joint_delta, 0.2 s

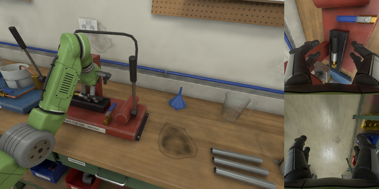R joints -30 77 -2 41 113 156 53, 627 111 959, 0 0 -100, 0 100 0, 126, tips 18 -74 147, 18 74 147, -18 74 147, -18 -74 147. L joints 81 9 83 52 109 151 122, 132 723 1046, -6 51 -86, 1 -86 -51, 83, tips 18 59 145, 18 -40 146, -18 -40 147, -18 62 145. Torso joints 571. Camera 458 205 1379, -18 84 -51, 96 26 8

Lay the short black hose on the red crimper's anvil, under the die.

R499503497499503496503500 L483531542451459535478482t500481501i500500500m500500500r500485501
